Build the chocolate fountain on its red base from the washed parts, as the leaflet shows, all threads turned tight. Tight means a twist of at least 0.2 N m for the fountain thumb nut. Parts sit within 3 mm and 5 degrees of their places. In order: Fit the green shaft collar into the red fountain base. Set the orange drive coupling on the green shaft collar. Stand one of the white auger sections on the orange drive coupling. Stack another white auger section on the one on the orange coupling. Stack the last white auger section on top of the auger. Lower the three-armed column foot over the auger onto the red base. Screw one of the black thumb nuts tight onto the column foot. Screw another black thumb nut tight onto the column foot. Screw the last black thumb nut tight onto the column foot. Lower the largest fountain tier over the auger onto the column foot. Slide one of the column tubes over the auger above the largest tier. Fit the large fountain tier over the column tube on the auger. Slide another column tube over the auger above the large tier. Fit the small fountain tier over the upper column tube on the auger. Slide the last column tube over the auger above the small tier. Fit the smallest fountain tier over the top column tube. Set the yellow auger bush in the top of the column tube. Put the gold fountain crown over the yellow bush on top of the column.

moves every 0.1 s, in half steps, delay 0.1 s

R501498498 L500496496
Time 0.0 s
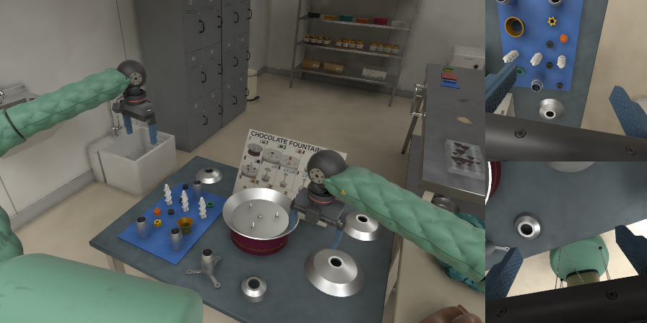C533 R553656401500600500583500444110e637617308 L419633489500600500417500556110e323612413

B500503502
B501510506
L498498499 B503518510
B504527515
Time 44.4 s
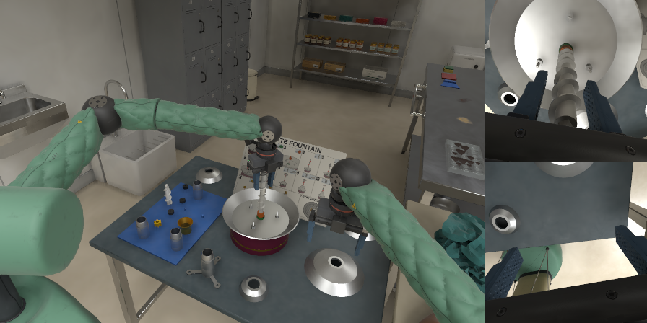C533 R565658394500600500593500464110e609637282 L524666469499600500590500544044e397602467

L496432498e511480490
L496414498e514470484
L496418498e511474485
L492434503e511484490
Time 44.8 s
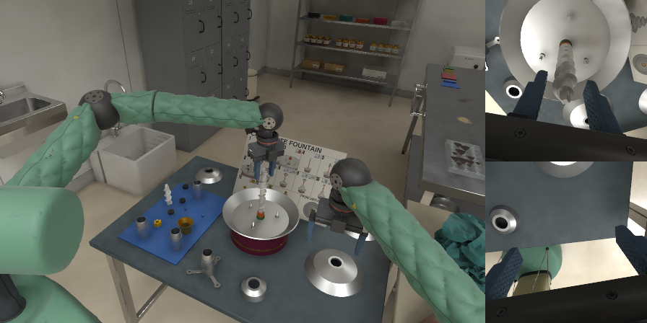C533 R565658394500600500593500464110e609637282 L524651469500600501590500544044e397594464

L474456526500496500500e494494499
L452472551500494500503e474502508
L425488567500492500500e449512517
L405500577500490500500e429516522
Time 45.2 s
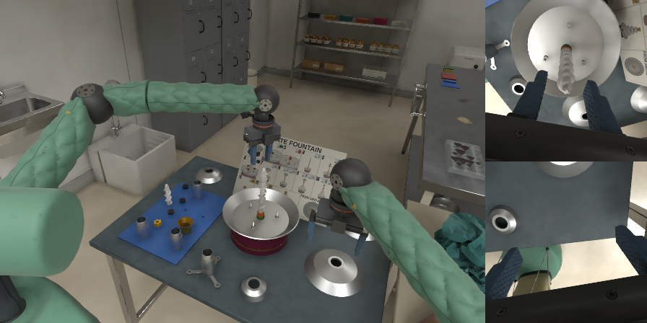C533 R565658394500600500593500464110e609637282 L517643477500600500588500547047e388593466

L393512575500488500500e418522523
L392520568500488500500e417524520
L390532561500486500500e416528518
L388538556500486500500e413530514
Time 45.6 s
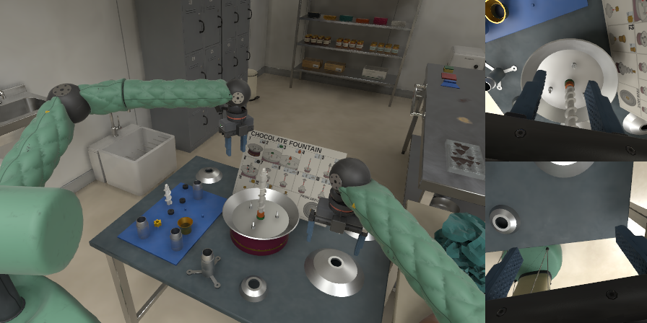C533 R565658394500600500593500464110e609637282 L494647493500600500584500555047e366596470

L387546549500486500500e412534512
L386552542500484500500e411538509
L387556534500486500500e413540505
L387562529500486500500e412540501
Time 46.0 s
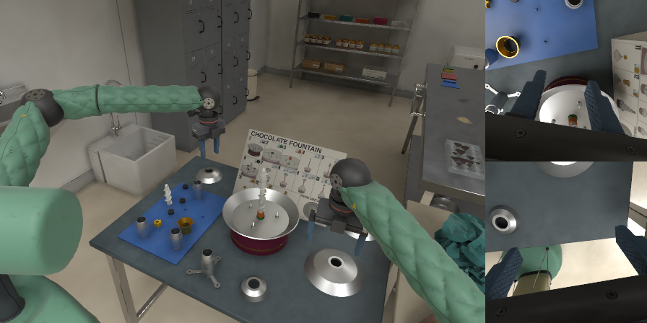C533 R565658394500600500593500464110e609637282 L469658503500600500577500564047e343603471

L387568523500486500500e414542497
L392570516500488500500e422540494
L400572509500488500500e427542492
L409572504500490500500e436542492
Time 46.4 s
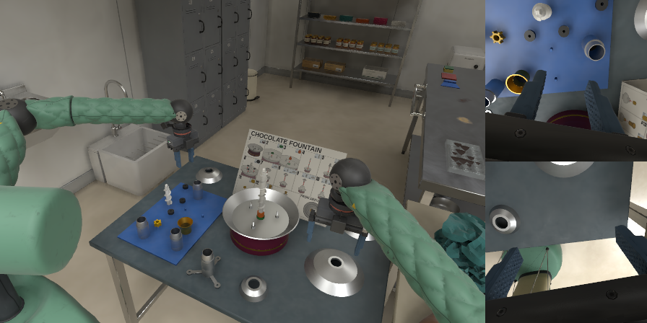C533 R565658394500600500593500464110e609637281 L445674508500600501570499571047e322611468

L426566500500492500500
L446554498500494500500
L470540498
L488528497
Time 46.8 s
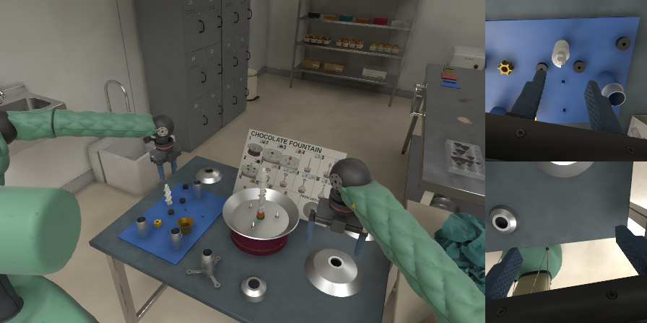C533 R565658394500600500593500464110e609637281 L431688508501600501566499575047e312617466

L496512498
hold
hold
L496510498
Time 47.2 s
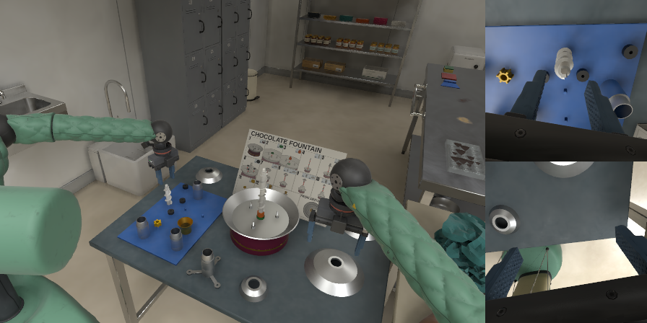C533 R565658394500600500593500464110e609637281 L430691508500600501566499575047e311618466

L495528496e512512507
L495556498e513524510
L496574498e514536513
L496578498e516540514
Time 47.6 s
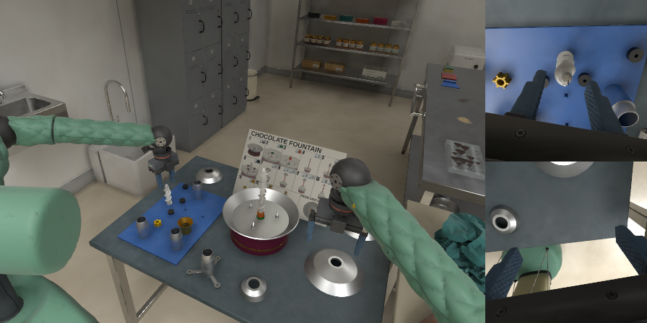C533 R565658394500600500593500464110e609637282 L430698508500600501566499575047e311621467

L498564499500500500500e519532512
L498546499e518524510
L499526497
L499510497
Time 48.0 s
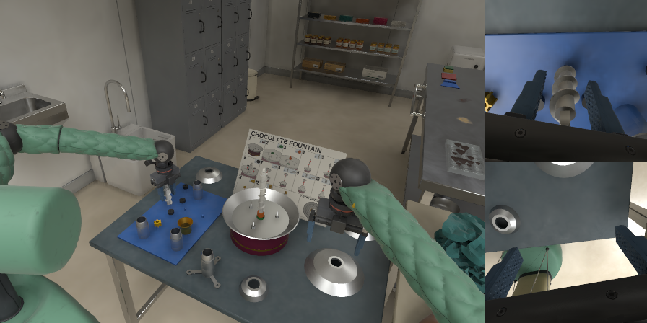C533 R565658394500600500593500464110e609637281 L430713508500600500566500575047e313627469

hold
L496498498
L496498498500500500460
L498498499500500500460
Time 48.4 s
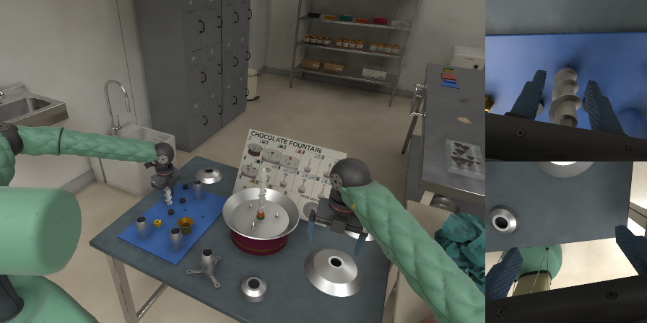C533 R565658394500600500593500464110e609637282 L430715507500600500566500575047e313628469

L498498499500500500460
L498498499
hold
hold
L498482499
